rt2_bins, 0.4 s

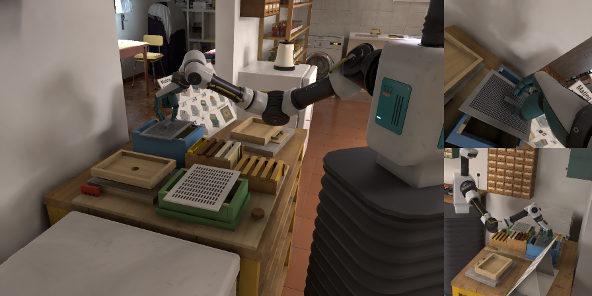R 513 -565 165, 0 0 -100, 82 -57 0, 26, tips 15 26 124, 23 68 126, 6 67 126, -10 40 66, -21 39 60. Base. Camera 620 585 572, -24 -88 -42, -97 25 1

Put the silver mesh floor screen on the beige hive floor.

0 127 129 113 128 128 128 185 128 128 128 128 128 128 128 128 128 128 128 128 128 128 128 128 128 128
